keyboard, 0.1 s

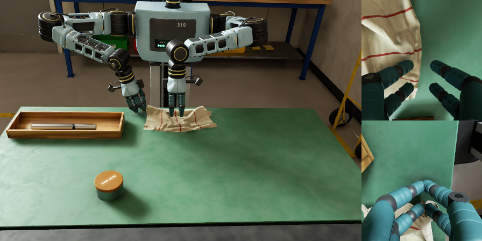R -140 682 1099, 31 95 1, 7 -4 100, 0, tips 18 -2 131, 19 6 133, -19 11 131, -19 -4 131. L 7 615 984, 1 99 -10, 7 -11 -99, 22, tips 18 19 131, 19 -19 131, -19 -19 131, -19 19 131. Base. Camera 706, 2 56 83, 100 -4 0

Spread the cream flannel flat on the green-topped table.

L> a14 f4 s2
